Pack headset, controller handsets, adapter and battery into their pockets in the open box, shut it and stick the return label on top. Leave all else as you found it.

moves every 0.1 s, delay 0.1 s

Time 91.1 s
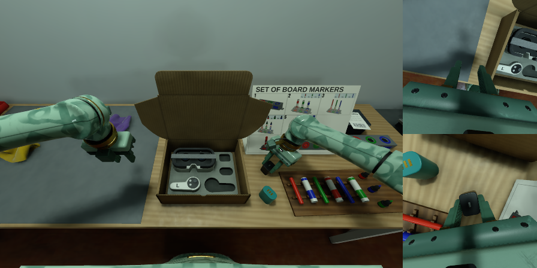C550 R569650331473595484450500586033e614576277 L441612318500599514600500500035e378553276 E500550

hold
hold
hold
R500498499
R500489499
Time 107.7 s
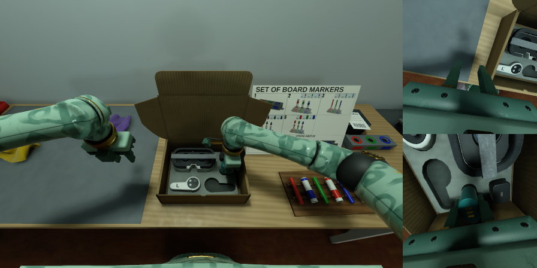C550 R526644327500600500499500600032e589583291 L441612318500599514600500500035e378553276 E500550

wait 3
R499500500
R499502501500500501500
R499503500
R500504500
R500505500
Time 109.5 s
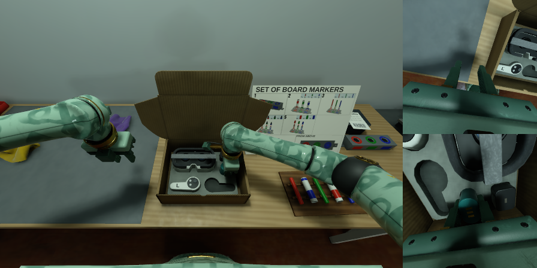C550 R526649327499600500499500600032e588585290 L441612318500599514600500500035e378553276 E500550

R501489500 L526513508
R501475501 L532516510
R500462500 L535517510
R500454500 L533517510
R504454498499501500500 L527513508
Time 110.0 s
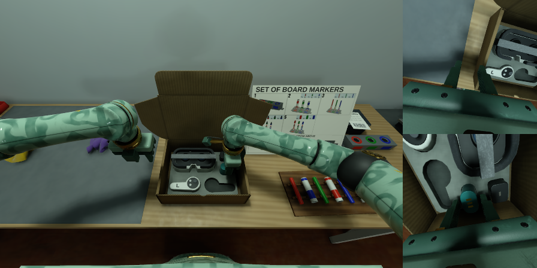C550 R526640327499600501499499600043e590581292 L456620323500599514600500500035e389559287 E500550

R509460495 L519508506
R521467490 L510504503
R533474485 L503501500
R541479481e539487481
R544484479
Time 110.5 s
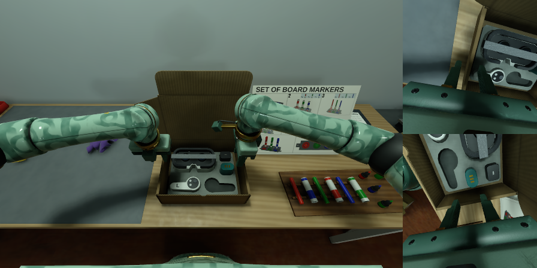C550 R535620323499600500500500600043e601569293 L465624326500599514600500501035e397563292 E500550

R546488478
R544489479
R537491483
R528493487
R515497493
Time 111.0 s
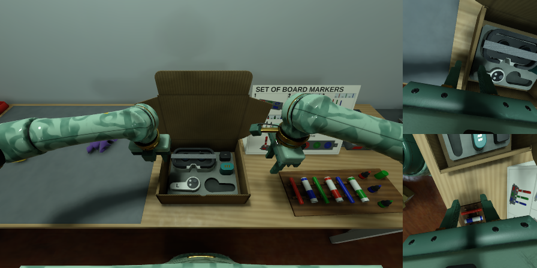C550 R557613313499600501500499600043e621562278 L464624326500599514600500500035e397563292 E500550

R505499498500501499500
hold
L500500500
R500500499 L500501500
L500510500
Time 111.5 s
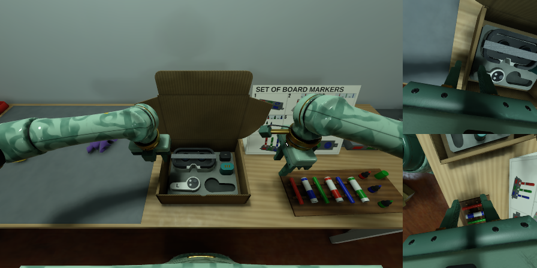C550 R561612311500600500501500600043e624560275 L464624326500599514600500500035e397563292 E500550

L500519499
L500525499
L500527500
L500526500
L500521499
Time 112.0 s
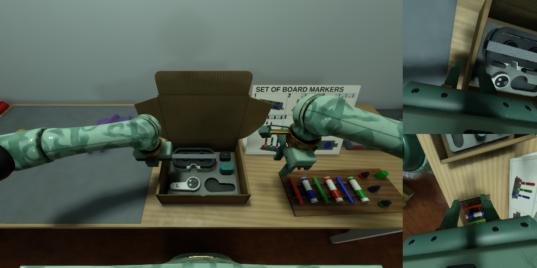C550 R561612311500600500501500600043e624560275 L464634326500599514600500501035e398568291 E500550

L500511499
L500503499
hold
L500499500500500500473
hold
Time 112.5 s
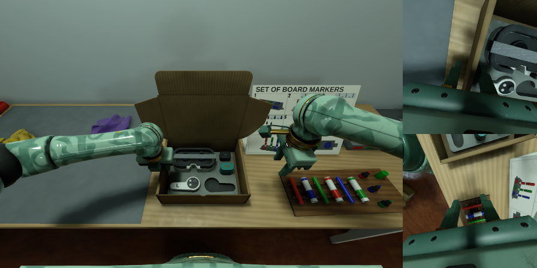C550 R561612311500600500501500600043e624560275 L464640325500599514600500500035e399572290 E500550

hold
L499500500
hold
L499500500500500500497
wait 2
L497496500
L492492499
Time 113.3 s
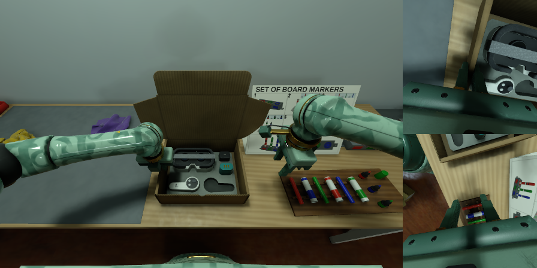C550 R561612311500600500501500600043e624560275 L464640325500599514600500500010e399572290 E500550

L484492498
L476495496
L471495495
L469496494
L470497495
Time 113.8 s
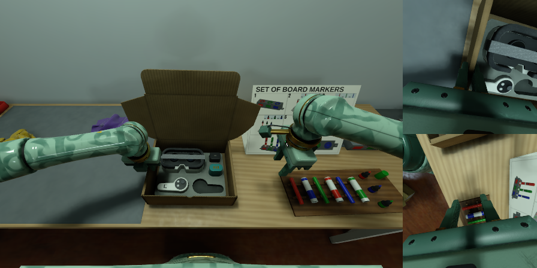C550 R561612311500600500501500600043e624560275 L453638324500599514600500500010e391569285 E500550

L470498495
L469498495
L469498494
L469498495
L469498495
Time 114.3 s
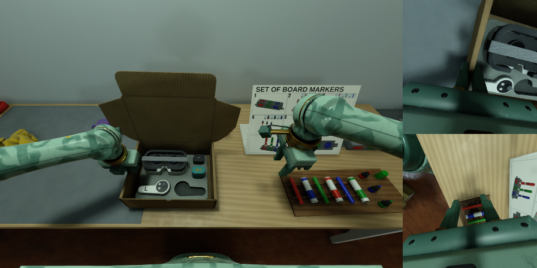C550 R561612311500600500501500600043e624560275 L436638321500599514600500500010e380565274 E500550

L469498494
L469498494499499499500
L469497495
L469498495500499499500
L470498495
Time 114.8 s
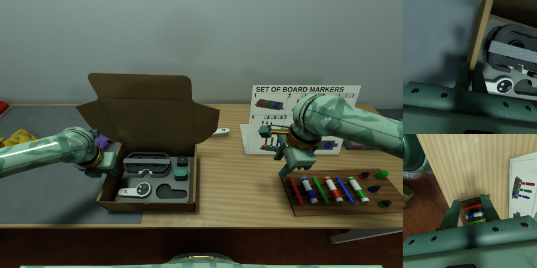C550 R561612311500600500501500600043e624560275 L419638319500599514600500500010e372559263 E500550

L469498495
L469497495
L470498495
L473499495
L477500495
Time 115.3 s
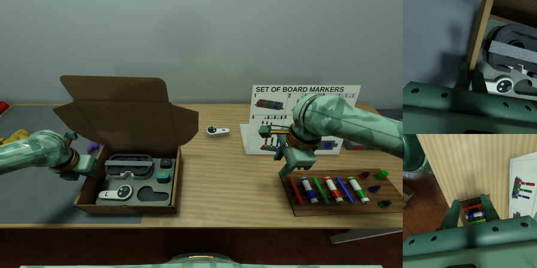C550 R561612311500600500501500600043e624560275 L402638317500599514600500500010e367554254 E500550

L481501496
L487501497
L492501498
hold
hold
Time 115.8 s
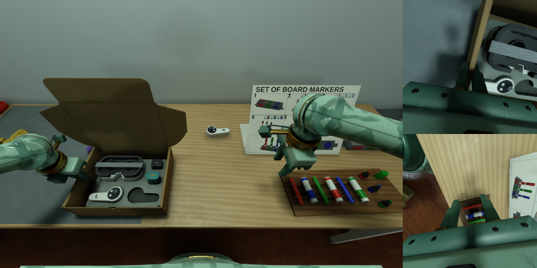C550 R561612311500600500501500600043e624560275 L394639315500599514600500500010e366552250 E500550

hold
L500500500500500500518
hold
hold
hold
L501493499
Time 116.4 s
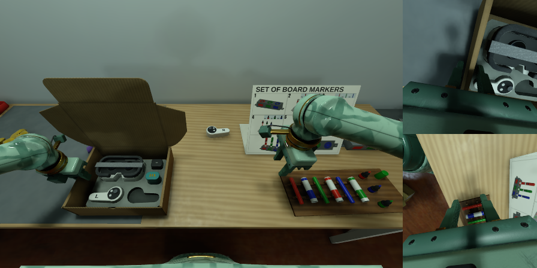C550 R561612311500600500501500600043e624560275 L394640316500599514600500500028e366552250 E500550

L501482499
L501471499500500500503
L502462500500501501500
L510462499499506501507
L522468498498512501500
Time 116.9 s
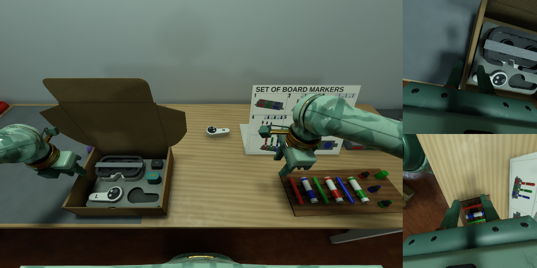C550 R561612311500600500501500600043e624560275 L395628315500599514600500500031e364548247 E500550

L534477497497519502506
L544483496496525503500
L549487496495528503506e510508532
L550491496495528502500
L551492495495529501506
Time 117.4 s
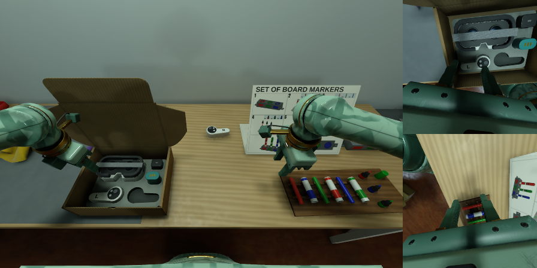C550 R561612311500600500501500600043e624560275 L414616314500600508593503463049e367549255 E500550

L551493494495529501500
L544494496496525501500
L535495497497520500500
L522497497498512500500
hold
